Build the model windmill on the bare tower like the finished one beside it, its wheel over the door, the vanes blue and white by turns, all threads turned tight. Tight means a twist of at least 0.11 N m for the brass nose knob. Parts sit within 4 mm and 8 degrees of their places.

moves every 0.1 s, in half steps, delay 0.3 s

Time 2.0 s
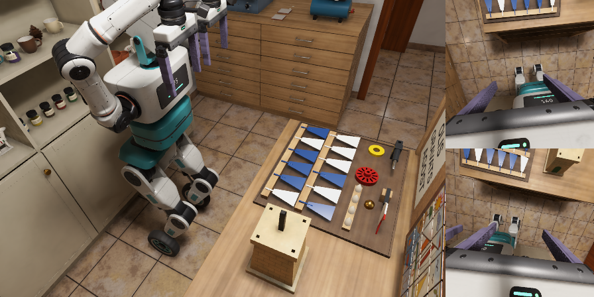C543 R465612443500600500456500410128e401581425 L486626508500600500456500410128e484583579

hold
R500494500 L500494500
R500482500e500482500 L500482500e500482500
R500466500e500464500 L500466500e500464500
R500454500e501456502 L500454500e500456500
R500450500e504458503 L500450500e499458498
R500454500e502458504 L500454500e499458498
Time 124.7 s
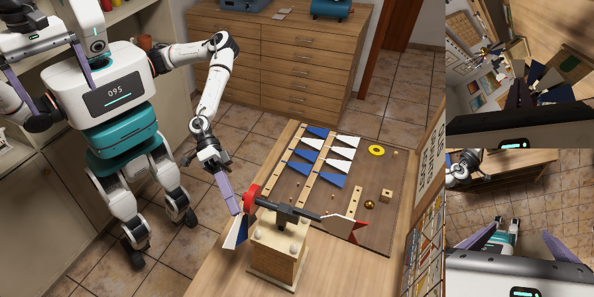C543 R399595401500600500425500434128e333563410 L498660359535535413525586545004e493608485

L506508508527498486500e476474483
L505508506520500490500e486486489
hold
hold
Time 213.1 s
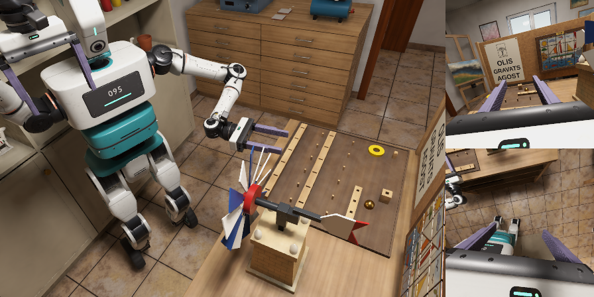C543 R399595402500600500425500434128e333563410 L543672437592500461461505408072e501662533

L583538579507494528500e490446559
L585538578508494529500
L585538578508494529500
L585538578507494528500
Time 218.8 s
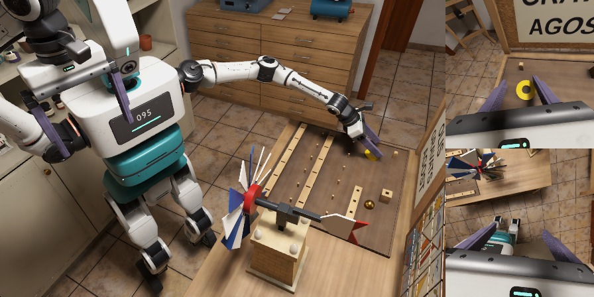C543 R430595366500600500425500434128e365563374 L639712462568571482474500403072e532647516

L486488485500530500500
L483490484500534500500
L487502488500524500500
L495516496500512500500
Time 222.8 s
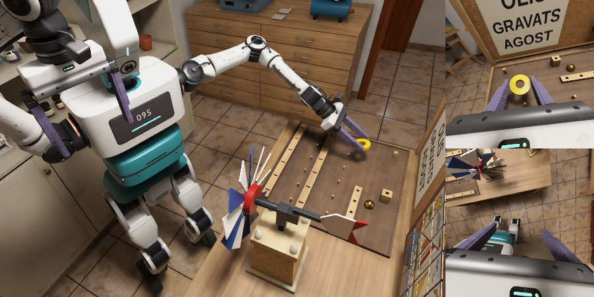C543 R430595366500600500425500434128e365563374 L616696454573555460449504414057e522633536

L394464460487504471500
L391466454487504471500
L391468452487504471500
L393468453489504470500
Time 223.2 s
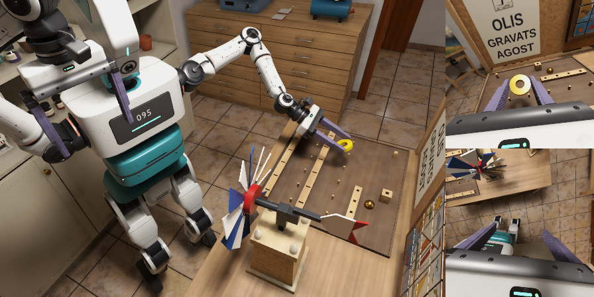C543 R430595366500600500425500434128e365563374 L596690448580538454448507415057e517628540

L395468452489504470500
L394470451489504470500e534578444
L392472447489504470500e535590428
L393470444489504470500
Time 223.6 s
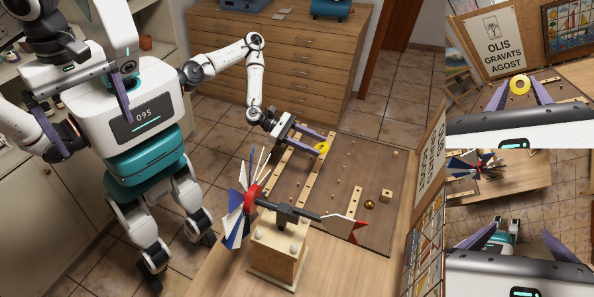C543 R430595366500600500425500434128e365563374 L571682438585516449447511416057e521634537

L395470444487502471500
L397470443487502471500
L397468438489504470500e478606413
L398468435489506470500e451610431
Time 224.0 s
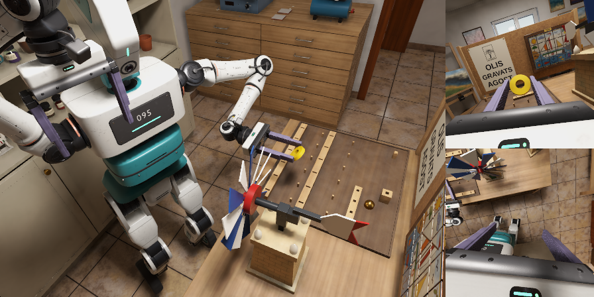C543 R430595366500600500425500434128e365563374 L547676427584492446448516416057e527653522

L400466432489504470500e432610445
L404466430489504470500e432592438
L406464426490506471500e448562421
L410462420490506471500e460540408
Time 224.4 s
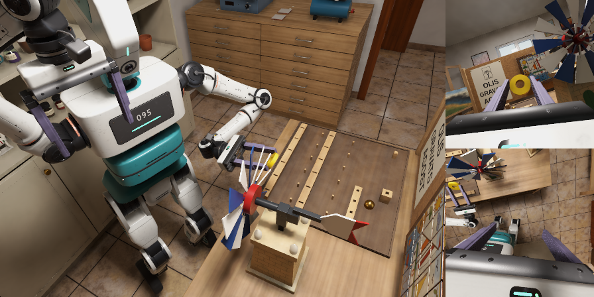C543 R430595366500600500425500434128e365563374 L524669413579469446450519416057e522678503

L417460412489506470500e466522403
L428462407489506470500e471510403
L454464409492504475500e483496414
L481468413494504480500
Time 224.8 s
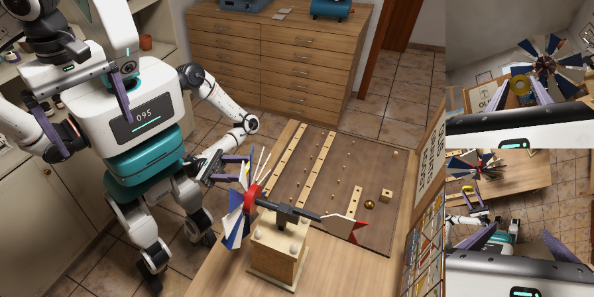C543 R430595366500600500425500434128e365563374 L503661397569448449453523415057e509694486

L507478434498504487500
L527490460499502494500
L527498482
L512500494
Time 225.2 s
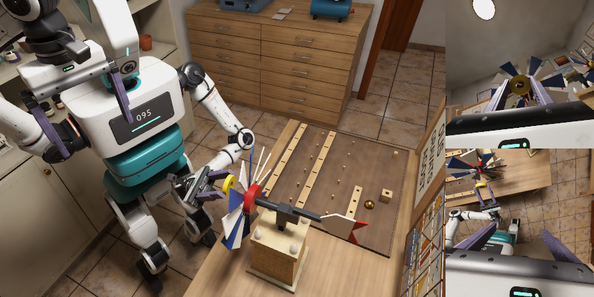C543 R430595366500600500425500434128e365563374 L492653377556432452456525414057e504694466

hold
hold
hold
L504502498
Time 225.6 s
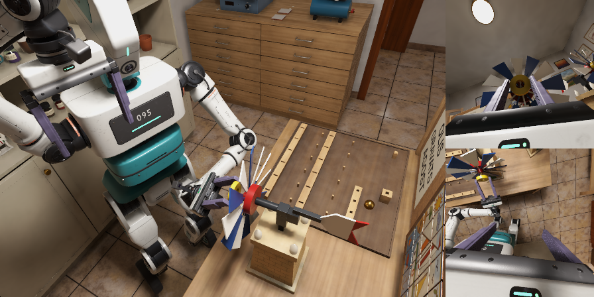C543 R430595366500600500425500434128e365563374 L496651372553430452456526414057e506692464

L507502496
L511502495
L511500495
L511500495
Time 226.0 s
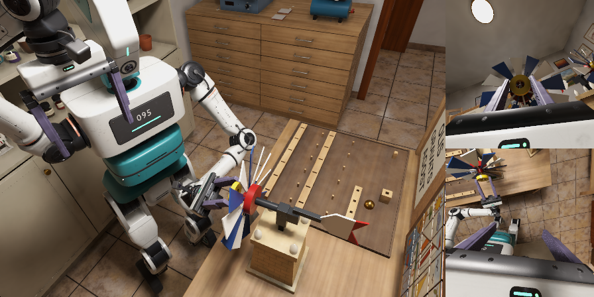C543 R430595366500600500425500434128e365563374 L496652371553430452456526414057e506692463

L511500495
L511500495
L509500495
L509500495
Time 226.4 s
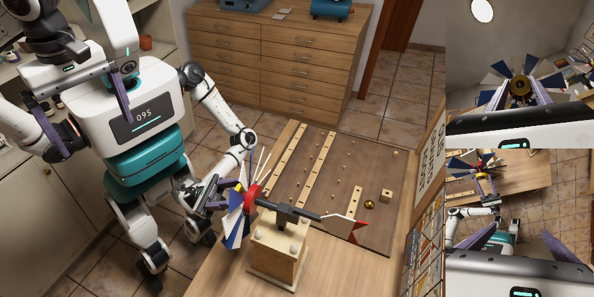C543 R430595366500600500425500434128e365563374 L499652370553430452456526414057e506691463

L511500495
L511498495
L509498495
L509500495
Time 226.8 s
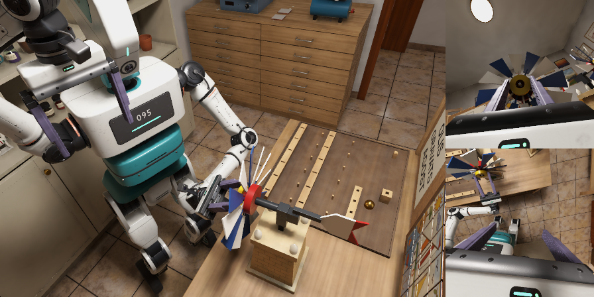C543 R430595366500600500425500434128e365563374 L501652369553430452456526414057e507691463

L507500496
hold
L502500499501500502500
hold
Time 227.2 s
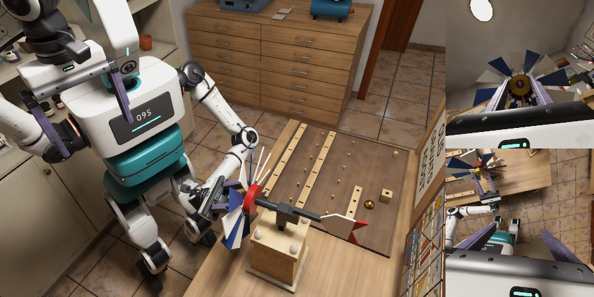C543 R430595366500600500425500434128e365563374 L503652368553430452456526414057e508690463

hold
L502502499500500500515
hold
hold
hold
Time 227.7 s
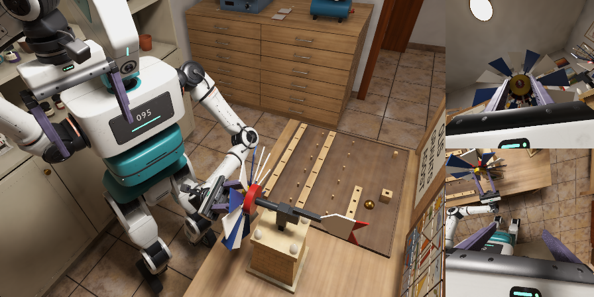C543 R430595366500600500425500434128e365563374 L503652368554431452456526414057e508690463

L496498502
L484498508
L470502515e494504501
L462502522
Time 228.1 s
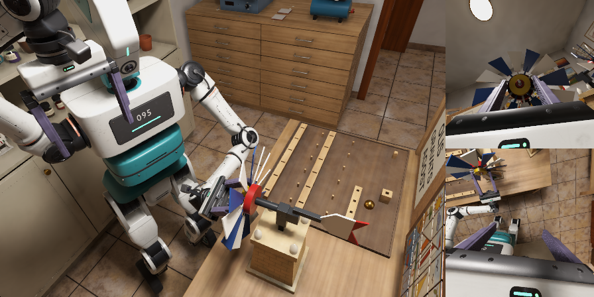C543 R430595366500600500425500434128e365563374 L503652368554431452456526414072e508690463

L462504531
L474516551501500502500
L493530575501498506500
L526540590502496513500
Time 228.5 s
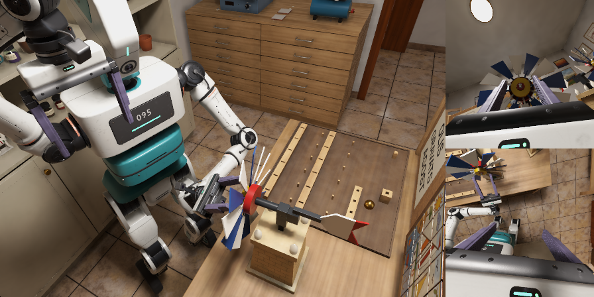C543 R430595366500600500425500434128e365563374 L498652371554431451456526414072e506691464

L553546594503496519500e525496584
L574548592502494526500e527488585
L586550586502492530500e514490594
L595548582505490536500e507488597
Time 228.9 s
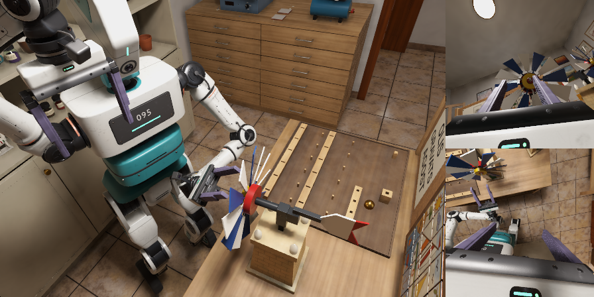C543 R430595366500600500425500434128e365563374 L497658386558435451455525414072e507694476

L598548578507488541500e513474588
L601546574507488546500e521460577
L605546570507488548500e526448570
L606548567508486555500e531438565
